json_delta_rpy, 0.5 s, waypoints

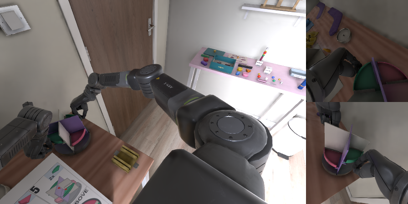R 616 -202 96, -7 21 -98, 66 74 11, 0, tips 14 42 124, 24 51 126, 6 51 125, -10 41 61, -21 40 55. L 579 -16 95, 9 -29 -95, -20 -94 26, 0, tips 13 -41 123, 24 -47 125, 5 -52 125, -10 -41 61, -21 -40 55. Base. Head -52 45. Camera 46 -66 675, 43 -55 -71, -79 -61 1

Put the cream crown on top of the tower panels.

{"right": {"position": {"x": 9.9, "y": -30.9, "z": 11.6}, "rotation": {"roll": -0.4, "pitch": 0.1, "yaw": -0.8}, "thumb": {"thumb_x": -0.1, "thumb_y": 3.2, "thumb_z": -1.0}, "index": {"index_x": -0.5, "index_y": -1.1, "index_z": -1.1}, "middle": {"middle_x": -0.3, "middle_y": -1.5, "middle_z": -0.8}, "ring": {"ring_x": -0.1, "ring_y": -0.5, "ring_z": 0.5}, "little": {"little_x": 0.7, "little_y": -0.5, "little_z": 0.1}}, "left": {"position": {"x": -10.8, "y": 28.6, "z": 12.6}, "rotation": {"roll": 0.5, "pitch": -0.1, "yaw": -0.3}, "thumb": {"thumb_x": 1.8, "thumb_y": -2.8, "thumb_z": -0.9}, "index": {"index_x": -0.2, "index_y": -2.5, "index_z": 0.1}, "middle": {"middle_x": 0.0, "middle_y": 2.0, "middle_z": -1.0}, "ring": {"ring_x": -0.1, "ring_y": -0.2, "ring_z": -0.2}, "little": {"little_x": 0.3, "little_y": 0.0, "little_z": -0.1}}, "base": {"forward": -0.1, "left": 0.1, "turn_left": 0.0}}
